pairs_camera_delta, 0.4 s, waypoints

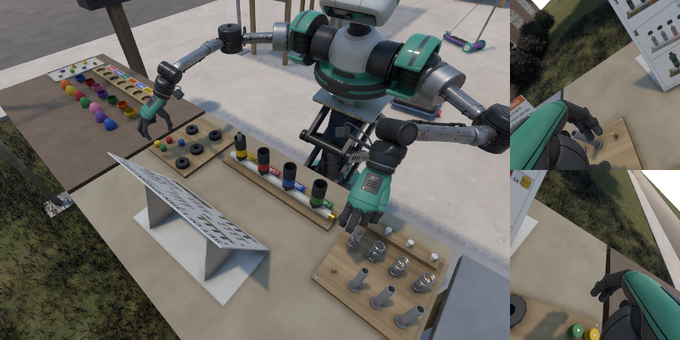R -358 -142 955, 2 67 74, -82 44 -37, 68, tips 15 6 124, 24 88 126, 6 89 125, -10 40 66, -21 39 60. L 232 114 619, 4 68 73, 53 -63 57, 34, tips 15 -22 124, 24 -71 125, 6 -72 125, -10 -40 66, -21 -39 59. Base. Camera 699, -3 -68 -73

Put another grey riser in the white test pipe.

R: position x=-1 y=+1 z=+0 grip=+1 thumb thumb_x=+0 thumb_y=+0 thumb_z=+0 index index_x=+0 index_y=+0 index_z=+0 middle middle_x=+0 middle_y=+1 middle_z=+0 ring ring_x=+0 ring_y=+0 ring_z=+0 little little_x=+0 little_y=+0 little_z=-1 | L: position x=+18 y=+95 z=-60 rotation rx=+0.2 ry=-7.4 rz=-7.7 grip=+1 thumb thumb_x=+0 thumb_y=+0 thumb_z=+0 index index_x=+0 index_y=+0 index_z=+0 middle middle_x=+0 middle_y=+0 middle_z=+0 ring ring_x=+0 ring_y=+0 ring_z=+0 little little_x=+0 little_y=+0 little_z=+0 | base forward=+0 left=+0 turn_left=+0.0
